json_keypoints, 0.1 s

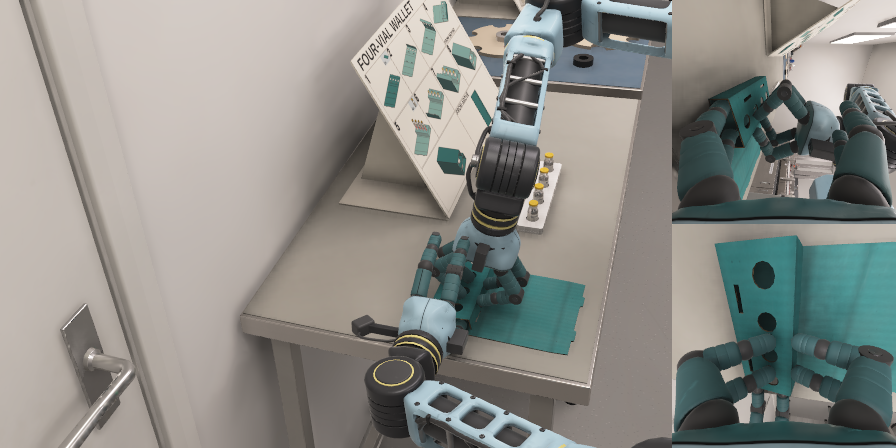R 428 -114 17, 17 -5 -98, -94 28 -18, 12, tips 19 -14 108, 19 14 109, -19 15 109, -19 -16 108. L 464 -68 74, -26 -96 -9, -2 -9 100, 112, tips 19 66 131, 19 -64 131, -19 -64 131, -19 66 131. Base. Camera 471 761 765, 13 -81 -57, -99 -10 -8
{"right": {"points": [407.4, -107.7, 135.0, 443.1, -118.3, 19.8, 412.4, -109.2, 14.0], "thumb": [18.6, -14.5, 108.5], "index": [18.6, 14.2, 108.8], "middle": [-18.6, 14.5, 108.7], "ring": [-18.6, -16.3, 108.3]}, "left": {"points": [494.3, 47.6, 84.8, 462.2, -73.6, 139.6, 465.0, -62.2, 8.5], "thumb": [18.6, 66.0, 131.1], "index": [18.6, -64.1, 131.3], "middle": [-18.6, -64.2, 131.2], "ring": [-18.6, 66.1, 131.0]}, "base": [0.0, 0.0, 0.000]}

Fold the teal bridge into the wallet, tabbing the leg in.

{"right": {"points": [405.1, -107.0, 130.2, 445.2, -118.9, 16.5, 414.0, -109.5, 9.4], "thumb": [18.6, -14.0, 108.5], "index": [18.6, 14.9, 108.8], "middle": [-18.6, 14.8, 109.0], "ring": [-18.6, -16.6, 108.5]}, "left": {"points": [494.7, 46.3, 75.8, 462.6, -75.0, 130.5, 465.6, -63.4, -0.6], "thumb": [18.6, 66.1, 131.0], "index": [18.6, -87.4, 118.7], "middle": [-18.6, -86.2, 119.1]}, "base": [0.0, -0.1, 0.000]}
